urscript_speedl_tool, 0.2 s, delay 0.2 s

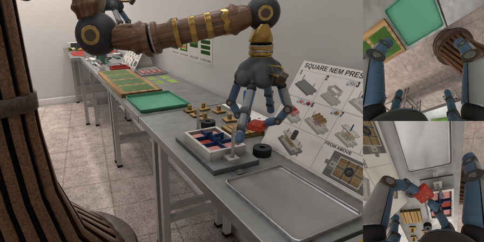R 199 291 785, 1 100 0, -85 1 52, 39, tips 0 -30 163, 127 0 172, 0 28 163, -126 0 172. L -319 99 1430, 0 100 0, 63 0 -77, 195, tips 0 110 179, 110 0 179, 0 -110 179, -110 0 179. Base. Camera 424, -1 34 94, 100 2 0

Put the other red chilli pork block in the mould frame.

speedl(in_tool([-0.045, 0.182, 0.042, 0.00, 0.01, 0.65]), a=5) # right
rq_move(224) # right
set_thumb([0.000, 0.000, 0.000]) # right
set_index([-0.009, 0.000, 0.002]) # right
set_middle([0.000, 0.000, 0.000]) # right
set_ring([0.008, 0.000, 0.004]) # right
speedl(in_tool([0.000, 0.000, 0.000, 0.00, 0.00, 0.00]), a=5) # left
rq_move(0) # left
set_thumb([0.000, 0.000, 0.000]) # left
set_index([0.000, 0.000, 0.000]) # left
set_middle([0.000, 0.000, 0.000]) # left
set_ring([0.000, 0.000, 0.000]) # left
set_base([0.000, 0.000, 0.00])
